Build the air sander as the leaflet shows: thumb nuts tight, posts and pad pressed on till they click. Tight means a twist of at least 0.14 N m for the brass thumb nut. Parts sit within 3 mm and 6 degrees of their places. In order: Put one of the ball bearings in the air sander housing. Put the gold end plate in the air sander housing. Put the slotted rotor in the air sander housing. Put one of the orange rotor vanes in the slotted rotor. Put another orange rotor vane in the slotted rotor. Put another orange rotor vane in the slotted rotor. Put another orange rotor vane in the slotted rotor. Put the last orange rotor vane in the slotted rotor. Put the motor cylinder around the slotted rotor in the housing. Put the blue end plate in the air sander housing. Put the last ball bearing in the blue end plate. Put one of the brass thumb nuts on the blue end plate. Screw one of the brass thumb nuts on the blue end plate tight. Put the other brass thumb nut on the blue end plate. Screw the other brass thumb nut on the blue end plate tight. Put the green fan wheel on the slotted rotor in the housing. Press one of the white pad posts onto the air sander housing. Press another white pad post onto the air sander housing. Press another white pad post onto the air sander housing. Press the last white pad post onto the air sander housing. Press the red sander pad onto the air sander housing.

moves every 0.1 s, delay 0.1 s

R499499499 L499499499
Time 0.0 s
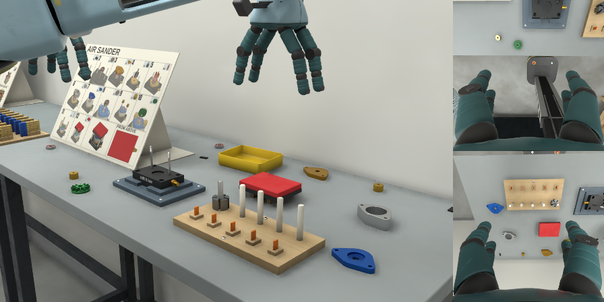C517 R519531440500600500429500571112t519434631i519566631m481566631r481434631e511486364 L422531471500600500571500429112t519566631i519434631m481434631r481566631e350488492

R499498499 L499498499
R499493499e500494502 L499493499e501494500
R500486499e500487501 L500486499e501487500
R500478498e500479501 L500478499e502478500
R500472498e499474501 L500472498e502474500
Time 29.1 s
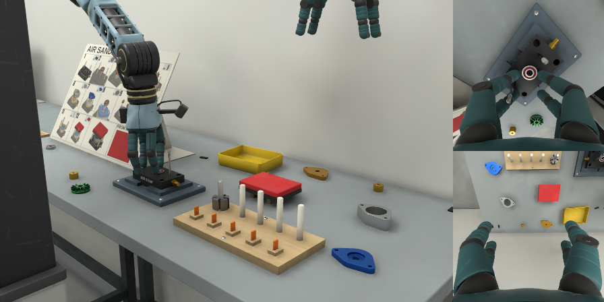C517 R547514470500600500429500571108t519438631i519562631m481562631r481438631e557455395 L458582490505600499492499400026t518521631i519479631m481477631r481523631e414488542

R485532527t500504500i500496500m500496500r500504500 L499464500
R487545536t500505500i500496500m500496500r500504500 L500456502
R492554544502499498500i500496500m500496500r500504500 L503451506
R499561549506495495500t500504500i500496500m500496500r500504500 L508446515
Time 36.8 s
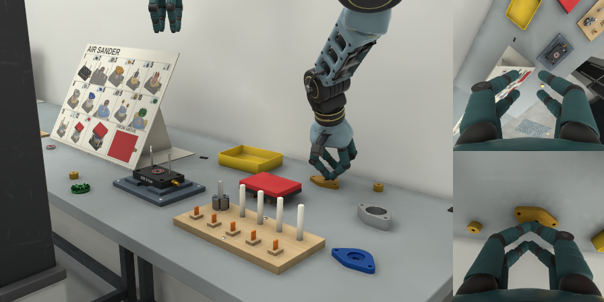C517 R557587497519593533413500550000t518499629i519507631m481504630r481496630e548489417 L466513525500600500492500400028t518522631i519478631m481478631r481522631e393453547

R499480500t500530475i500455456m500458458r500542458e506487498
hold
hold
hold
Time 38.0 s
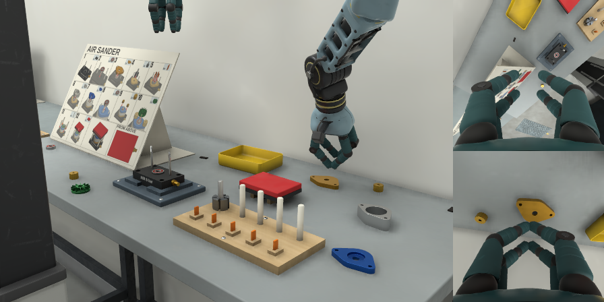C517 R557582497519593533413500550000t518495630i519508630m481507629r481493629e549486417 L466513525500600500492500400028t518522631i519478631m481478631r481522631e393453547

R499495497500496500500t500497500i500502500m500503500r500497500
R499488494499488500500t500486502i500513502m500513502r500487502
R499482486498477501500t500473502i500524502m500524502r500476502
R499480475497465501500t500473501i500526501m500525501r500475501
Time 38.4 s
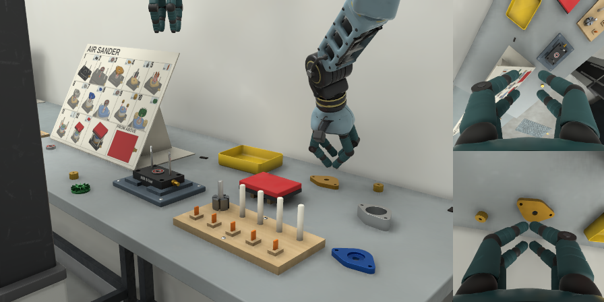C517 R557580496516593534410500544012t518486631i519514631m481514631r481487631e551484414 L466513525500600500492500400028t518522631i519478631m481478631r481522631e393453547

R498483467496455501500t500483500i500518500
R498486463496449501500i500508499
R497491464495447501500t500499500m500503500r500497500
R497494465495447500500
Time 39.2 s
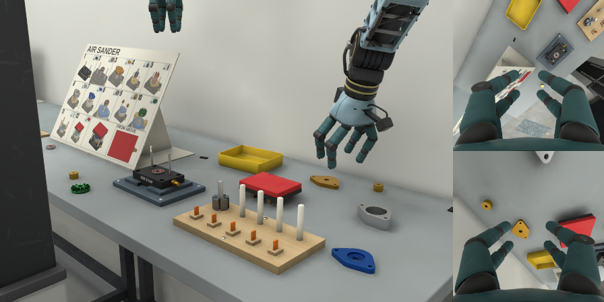C517 R555574476484596523419501441053t518465631i519534631m481534631r481466631e555477400 L466513525500600500492500400028t518522631i519478631m481478631r481522631e393453547

R496500472497447497500t500502500i500499500m500499500r500501500
R496500473498447496500e501496502
R496500473498447496500
R496500473498447495500
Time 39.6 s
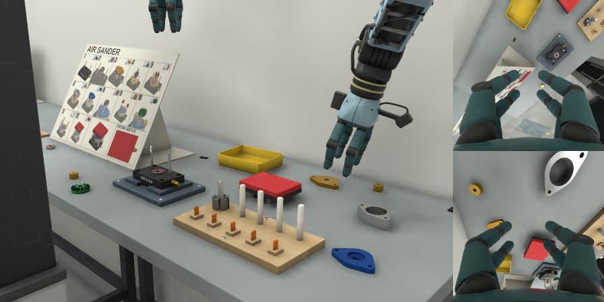C517 R554574467478597508467501406050t518467631i519534631m481534631r481466631e556476399 L466513525500600500492500400028t518522631i519478631m481478631r481522631e393453547

R495501477499447495500
R494504483500447495500
R495505495501447495500
R496504509502447495500
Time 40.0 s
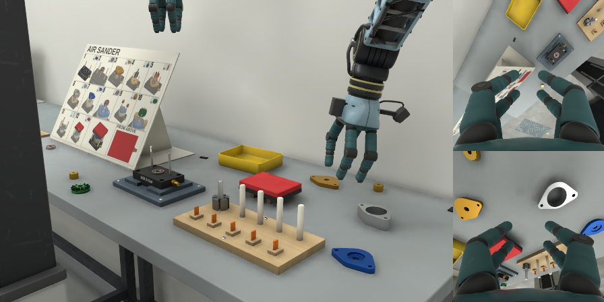C517 R553575459483598496526500403050t518467631i519533631m481533631r481467631e556476400 L466513525500600500492500400028t518522631i519478631m481478631r481522631e393453547

R497503520502447496500
R498502526503447496500
R498502529504447497500e494503532
R499502529505447497500e494501530
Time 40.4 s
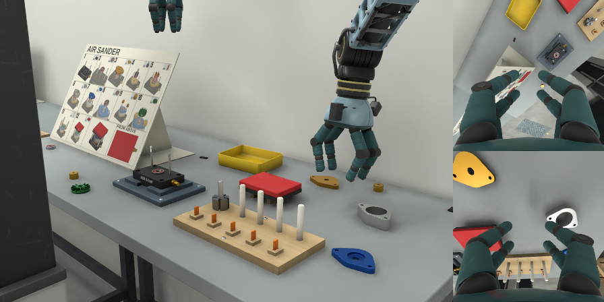C517 R553576465492599491576500435050t518467631i519533631m481533631r481467631e554477409 L467513525500600500492500400028t518522631i519478631m481478631r481522631e393453547

R499502530505447498500
R500502531505447498500
R500503532505447499500
R500503534505447500500
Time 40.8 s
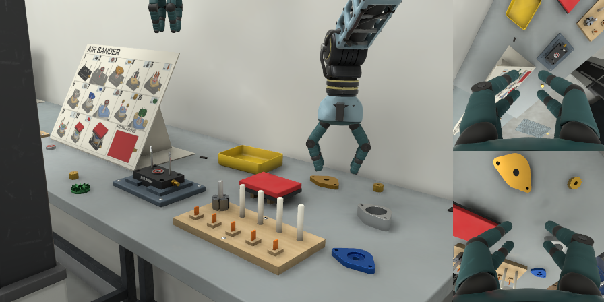C517 R553577476499600493599500490050t518467631i519533631m481533631r481467631e552478418 L466513525500600500492500400028t518522631i519478631m481478631r481522631e393453547

R500504538505448501500
R500505542505449501500
R500508540505458501500
R500511533503473501500
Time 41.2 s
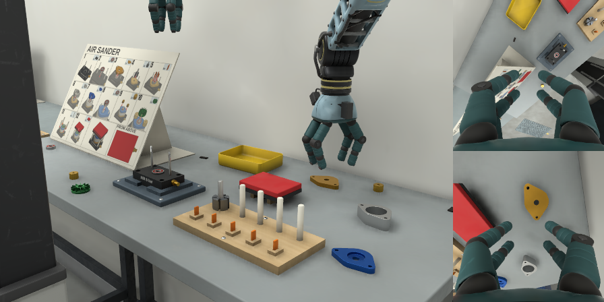C517 R553579488500600498589501547050t518467631i519533631m481533631r481467631e547482427 L466513525500600500492500400028t518522631i519478631m481478631r481522631e393453547

R499513522502487500500
R500513511
R499511503
hold
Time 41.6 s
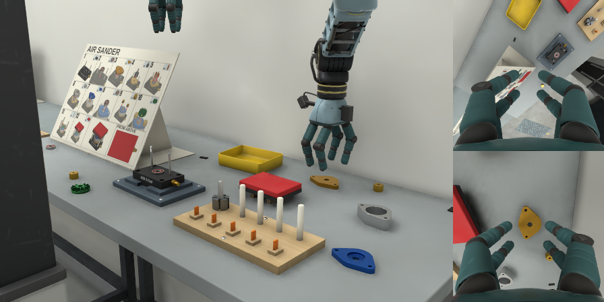C517 R553583496500600500579501561050t518467631i519533631m481533631r481467631e541486433 L466513525500600500492500400028t518522631i519478631m481478631r481522631e393453547

hold
hold
R500499499
hold
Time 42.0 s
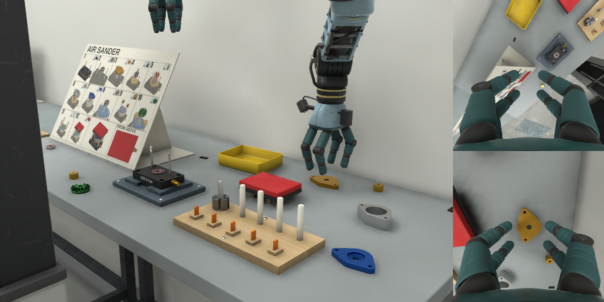C517 R553584496500600500579500561050t518467631i519533631m481533631r481467631e541487433 L466513525500600500492500400028t518522631i519478631m481478631r481522631e393453547

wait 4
R499505498
R499512498
R499517498
R500518498
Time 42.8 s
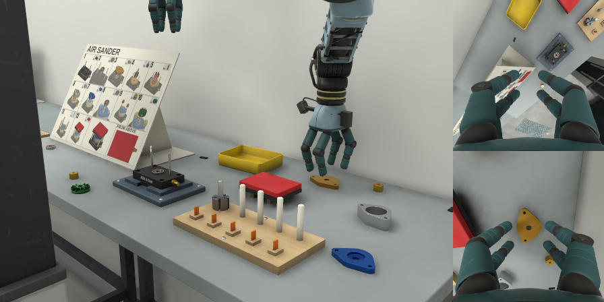C517 R553586496500600500579500561050t518467631i519533631m481533631r481467631e539489434 L466513525500600500492500400028t518522631i519478631m481478631r481522631e393453547

R500516498
R499512498
hold
R499502499
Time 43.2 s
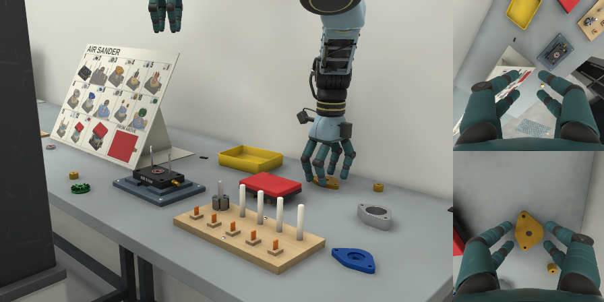C517 R553591496500600500579500561050t518467631i519533631m481533631r481467631e536492435 L466513525500600500492500400028t518522631i519478631m481478631r481522631e393453547

hold
Rt500506500i500494500m500494500r500506500
Rt500512500i500488500m500488500r500512500
Rt500513500i500488500m500488500r500512500
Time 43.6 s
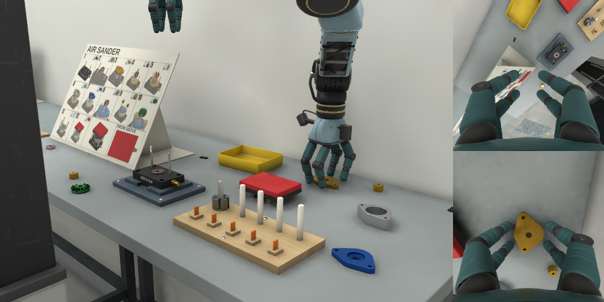C517 R553592496500600500579500561045t518470632i519531631m481531631r481469631e536492436 L466513525500600500492500400028t518522631i519478631m481478631r481522631e393453547

Rt500513500i500487500m500488500r500512500
Rt500506498i500492498m500492498r500508498
Rt500517493i500475490m500475490r500524490
Rt500527487i500460479m500460479r500538480
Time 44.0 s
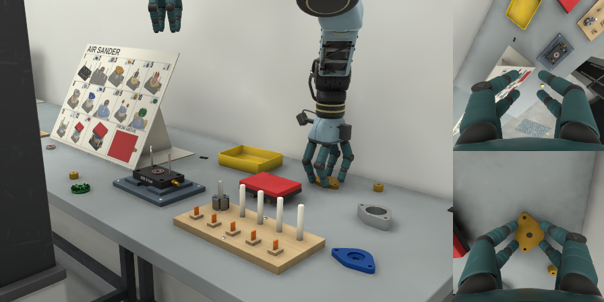C517 R553592496500600500579500561033t519477632i519525632m481525632r481476632e536492436 L466513525500600500492500400028t518522631i519478631m481478631r481522631e393453547

Rt500527487i500461478m500461479r500538479
Rt500525488i500463479m500463479r500536479
Ri500462478m500462478r500537478
Rt500526487i500462477m500461477r500538477
Ri500461476m500460476
R500503498500500500500
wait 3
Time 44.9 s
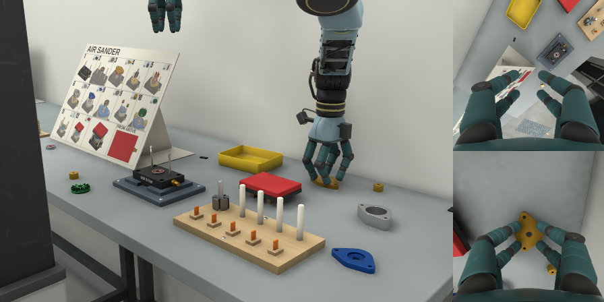C517 R553591496500600500579500561022t519481630i519520630m481520630r481481630e536492436 L466513525500600500492500400028t518522631i519478631m481478631r481522631e393453547

R499495498500502500500
R499487497500505500500
R497475496500511500500
R494467494500518500500
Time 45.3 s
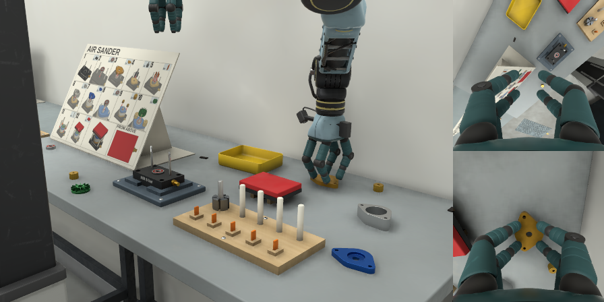C517 R553588496500600500582500557022t520482630i519520630m481520630r481480630e539489434 L467513526500600500492500400028t518522631i519478631m481478631r481522631e393453547

R490464492500523500500
R488466490500525500500
R487469490500526501500
R487472490500526501500
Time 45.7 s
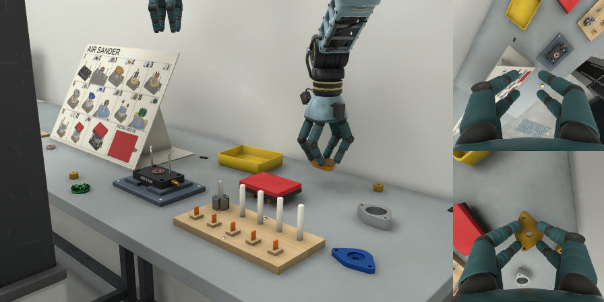C517 R550577494501600500594499534022t520481630i519520630m481520630r481480630e546481428 L466513525500600500492500400028t518522631i519478631m481478631r481522631e393453547

R487475491500526501500
R487476491500526500500e509482492
R487477491500526500500
R487479490499526500500
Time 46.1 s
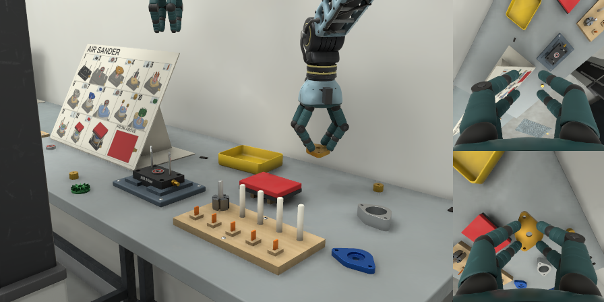C517 R546570491501600501600499505022t520481630i519520630m481520630r481480630e550475425 L466513525500600500492500400028t518522631i519478631m481478631r481522631e393453547

R487480491499526501500
R487481491499525501500
R486482492500525501500
R486482493500525500500
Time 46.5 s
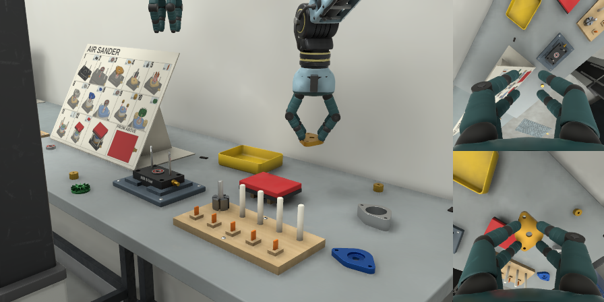C517 R542564488500600500597500477022t520482630i519520630m481520630r481480630e552471422 L466513525500600500492500400028t518522631i519478631m481478631r481522631e393453547

R484484493500526500500
R484484494500526500500
R483485494500526500500
R483486495500526500500
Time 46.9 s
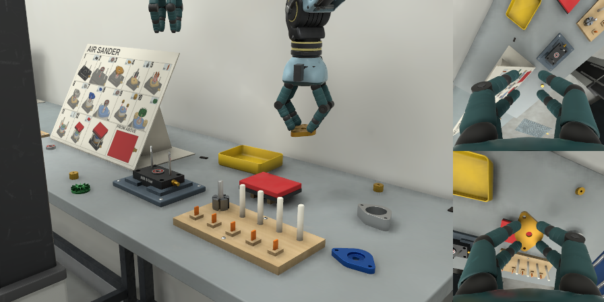C517 R537559487500600500586500449022t520482630i519520630m481520630r481480630e553469420 L466513525500600500492500400028t518522631i519478631m481478631r481522631e393453547

R482487495500525501500
R482488495499525501500
R482488495499525500500e500494502
R481489496500526500500e499493505
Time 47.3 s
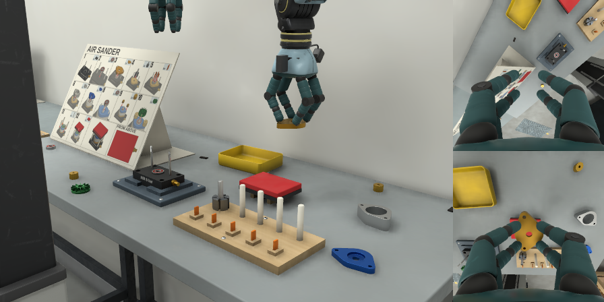C517 R531555485500600500568500427022t520482630i519520630m481520630r481480630e553467419 L466513525500600500492500400028t518522631i519478631m481478631r481522631e393453547

R480490497500526500500e499496504
R480490497500526500500e499497504
R479491497500525500500e498500505
R479491498500525500500e498500505
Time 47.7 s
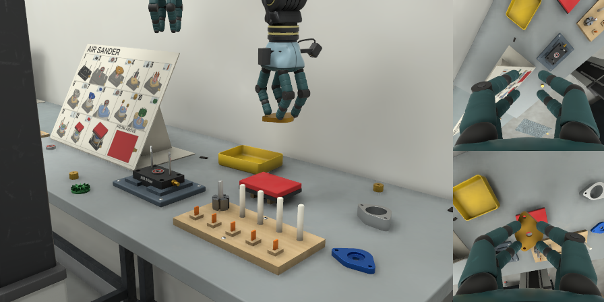C517 R525552485500600500544500410022t520482630i519520630m481520630r481480630e553466420 L466513525500600500492500400028t518522631i519478631m481478631r481522631e393454547

R479492498500525501500e497500507
R478493498500526501500e497498508
R478493498500526500500e497499508
R478493498500526500500
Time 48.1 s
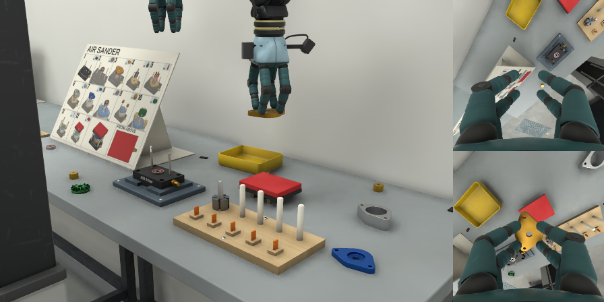C517 R518549485500600500517500401022t520482630i519520630m481520630r481480630e552465422 L466513525500600500492500400028t518522631i519478631m481478631r481522631e393453547

R477494499500525500500
R476495499500526500500
R475496499500526500500
R475496499500526500500
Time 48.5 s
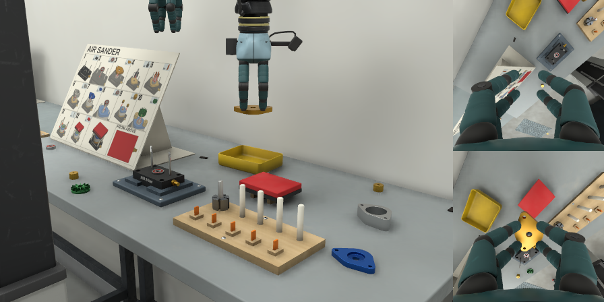C517 R510548485500600500487500401022t520482630i519520630m481520630r481480630e551466425 L466513525500600500492500400028t518522631i519478631m481478631r481522631e393453547

R474498499500525501500
R473500499500525501500
R472504499500525501500
R472508499500525500500
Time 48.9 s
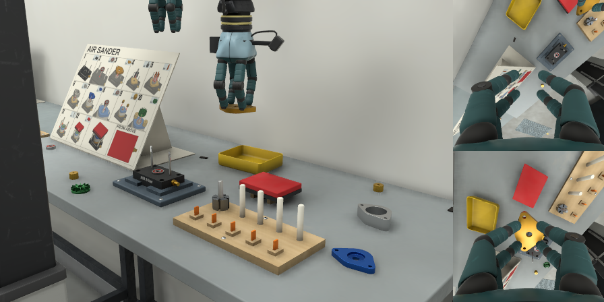C517 R502548485500600500460500408022t520482630i519520630m481520630r481480630e549468429 L466513525500600500492500400028t518522631i519478631m481478631r481522631e393453547

R474515499500525500500
R477522499500525500500
R484525499500521500500
R491523499500517501500e492514507
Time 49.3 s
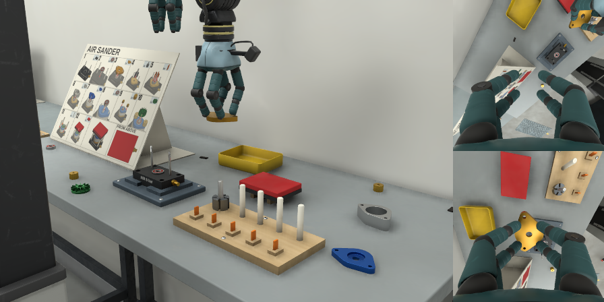C517 R494554485500600499436500423022t520482630i519520630m481520630r481480630e545474434 L466513525500600500492500400028t518522631i519478631m481478631r481522631e393453547

R496515498
R499507498501505500500
hold
hold
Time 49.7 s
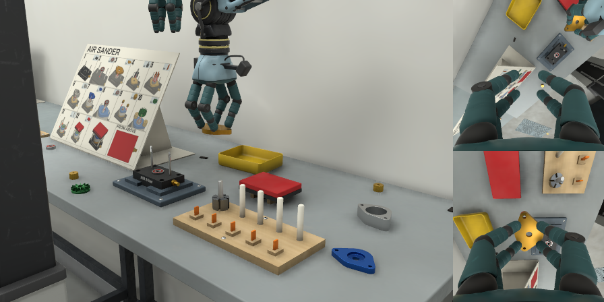C517 R493558485500600500430500429022t520482630i519520630m481520630r481480630e544476435 L466513525500600500492500400028t518522631i519478631m481478631r481522631e393453547

hold
B499501500
B495507500
B486519499
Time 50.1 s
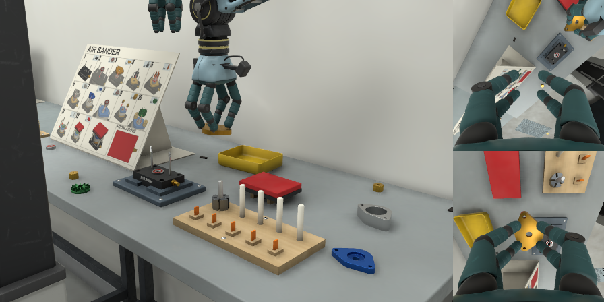C517 R493558485499600500430500429022t520482630i519520630m481520630r481480630e543476435 L466513525500600500492500400028t518522631i519478631m481478631r481522631e392453547

B476532499
B470541499
B468544499
B470541499
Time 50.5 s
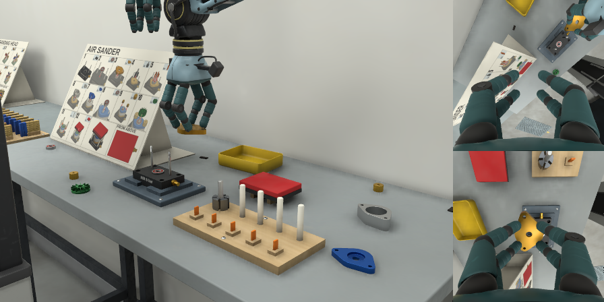C517 R473558487500600500429500429022t520482630i519520630m481520630r481480630e524476438 L446513528501600500491500400028t518522631i519478631m481478631r481522631e373453550

B476533499
B486520499
hold
hold
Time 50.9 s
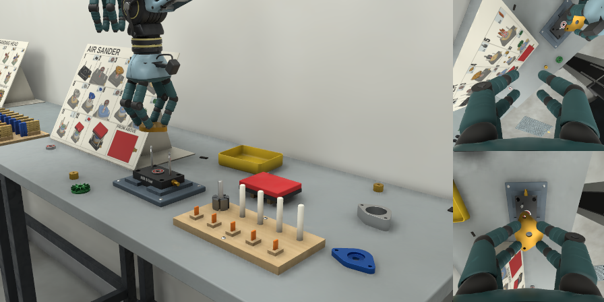C517 R461558489500600500429500429022t520482630i519520630m481520630r481480630e513476438 L434513530501600500491500400028t518522631i519478631m481478631r481522631e364453553

hold
hold
hold
hold
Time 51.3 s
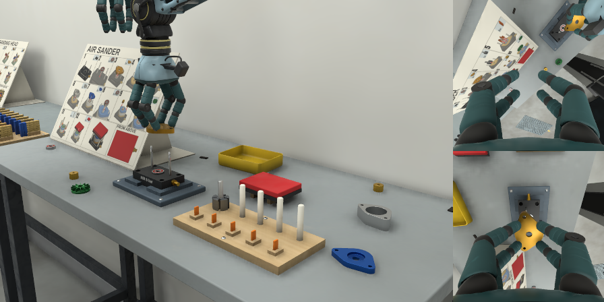C517 R463558489500600500429500429022t520482630i519520630m481520630r481480630e513476439 L437513530500600500491500400028t518522631i519478631m481478631r481522631e363453552

hold
hold
hold
hold
